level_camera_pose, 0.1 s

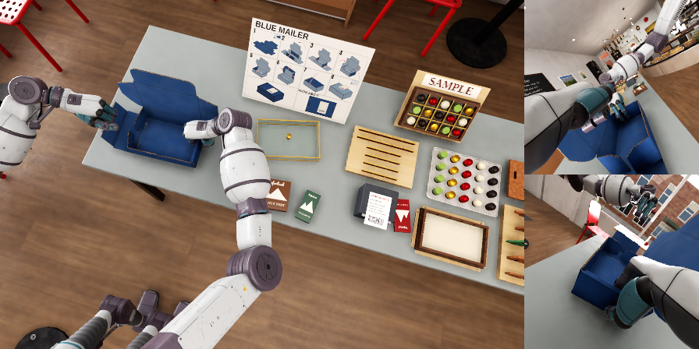R -210 1104 455, -14 99 3, -96 -15 24, 4, tips 20 38 152, 29 62 154, 5 62 155. L -453 975 473, 50 87 -2, -86 50 7, 0, tips 71 -123 96, 33 -57 71, 7 -56 70. Base. Camera 1936, 2 96 29, 100 -2 0
R447776364486599503404485524004t500500500i500500500m500500500 L387744368550587498414550507000t500500500i500500500m500500500 B500500500

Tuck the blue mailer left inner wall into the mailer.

R447776364485599503404485524000t503517495i500490496m501493496 L382744370550587497414550506000i500498499m500499497
